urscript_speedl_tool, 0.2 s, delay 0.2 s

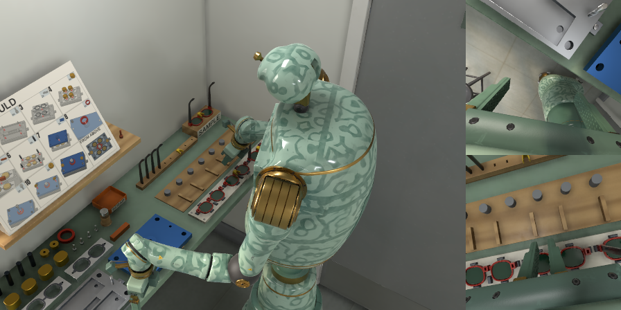R -5 1416 1571, -35 91 24, 56 0 83, 17. L -239 1410 968, 0 100 0, 26 0 97, 110. Base. Camera 2321, 1 66 75, 100 -1 0

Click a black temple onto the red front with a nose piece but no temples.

speedl(in_tool([0.176, -0.125, 0.057, 0.00, 0.00, 0.00]), a=5) # right
rq_move(217) # right
speedl(in_tool([0.000, 0.000, 0.000, 0.00, 0.00, 0.00]), a=5) # left
rq_move(0) # left
set_base([0.000, 0.000, 0.00])
